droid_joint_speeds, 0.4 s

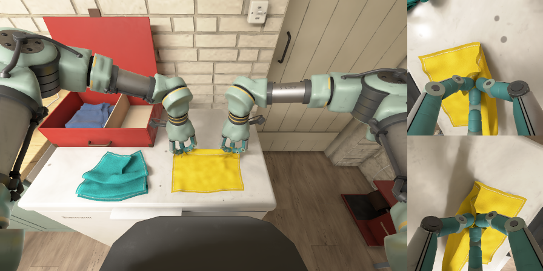R joints 92 26 -105 100 -118 91 57, 492 -104 94, 0 0 -100, -98 18 0, 2, tips 0 -10 143, 7 4 141, -8 5 142. L joints 103 18 -122 98 -100 72 74, 491 74 93, 0 0 -100, 94 34 0, 2, tips 0 10 143, 8 -5 143, -6 -4 142. Torso joints 418. Base. Head 0 48. Camera 106 0 601, 66 0 -75, 0 -100 0

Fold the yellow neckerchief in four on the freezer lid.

[-0.08, 0.05, -0.03, 0.24, -0.14, -0.04, 0.23, 0.93, 0.000, 0.000, 0.000, 0.000, 0.000, 0.000, 0.000, 0.000, 0.000, -0.06, 0.02, -0.03, 0.25, -0.19, -0.08, 0.32, 0.91, 0.000, 0.000, 0.000, 0.000, 0.000, 0.000, 0.000, 0.000, 0.000, 0.000, 0.000, 0.000, 0.000, 0.00, 0.00]
